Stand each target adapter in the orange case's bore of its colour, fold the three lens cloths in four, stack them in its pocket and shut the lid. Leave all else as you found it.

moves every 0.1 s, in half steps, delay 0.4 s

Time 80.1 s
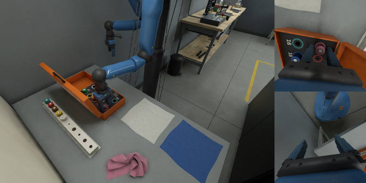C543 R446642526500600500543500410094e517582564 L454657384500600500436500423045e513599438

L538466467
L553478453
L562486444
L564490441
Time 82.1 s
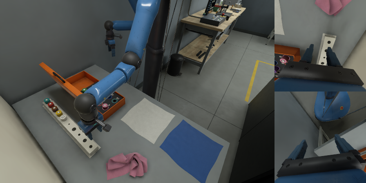C543 R446642526500600500543500410094e517582564 L449647330495600505436501423045e490581395

L432500557
L432500557
L431500555
L431500555
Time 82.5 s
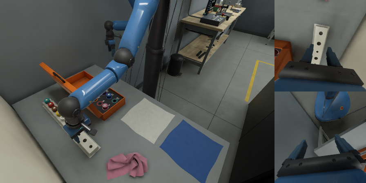C543 R446642526500600500543500410094e517582564 L433648334494600505436500423045e483578395

L431500555
L432500557
L435502558
L443508555
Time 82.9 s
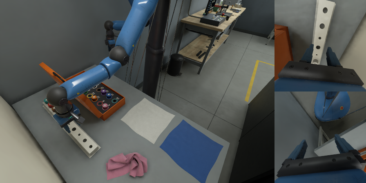C543 R446642526500600500543500410094e517582564 L419648345494600505436500423045e476578400

L450512548
L466520536
L481526522
L490524511
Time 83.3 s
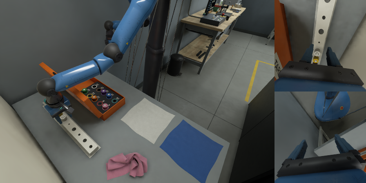C543 R446642526500600500543500410094e517582564 L404649358494600505436500423045e469575404

L496518505
L498510501
hold
hold
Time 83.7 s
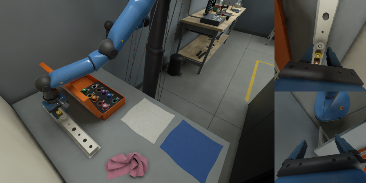C543 R446642526500600500543500410094e517582564 L398653365494600505436500423045e464573405

hold
hold
L500502500
hold
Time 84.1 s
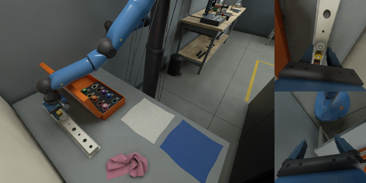C543 R446642526500600500543500410094e517582564 L397655365493600505436500423045e464572405

L500504500
L500508500
L500510500
L500512500
L500512500
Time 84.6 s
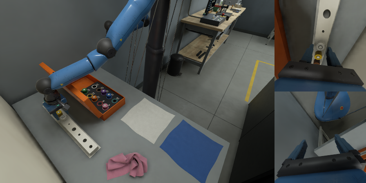C543 R446642526500600500543500410094e517582564 L397656365493600505436500423045e463572405

L500510500
L502510499
L502510499
L500510500
